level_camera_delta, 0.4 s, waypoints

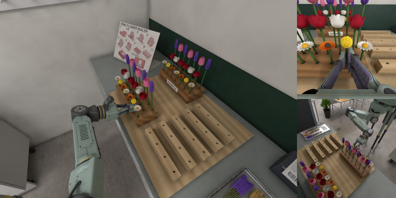R -95 533 436, 83 33 46, 48 0 -88, 5. Base. Camera 645, -2 74 68, 100 2 0

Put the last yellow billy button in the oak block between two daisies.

R500506500500500502518 B500500500
